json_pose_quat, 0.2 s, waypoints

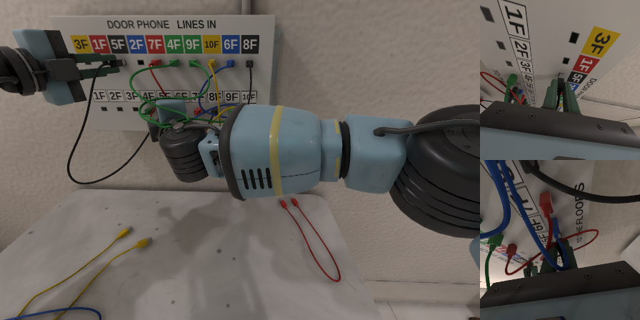R 687 192 1061, 87 49 0, 0 0 -100, 12. L 686 287 1165, 87 -50 0, 0 0 100, 12. Base. Head 2 31. Camera 241 3 1207, 86 3 -51, 3 -100 0
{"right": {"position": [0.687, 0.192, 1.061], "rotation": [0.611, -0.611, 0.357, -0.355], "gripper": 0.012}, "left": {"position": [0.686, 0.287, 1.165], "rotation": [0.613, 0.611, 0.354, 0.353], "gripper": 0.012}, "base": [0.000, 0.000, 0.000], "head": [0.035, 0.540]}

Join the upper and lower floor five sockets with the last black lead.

{"right": {"position": [0.692, 0.192, 1.061], "rotation": [0.611, -0.611, 0.357, -0.354], "gripper": 0.000}, "left": {"position": [0.691, 0.287, 1.165], "gripper": 0.000}}
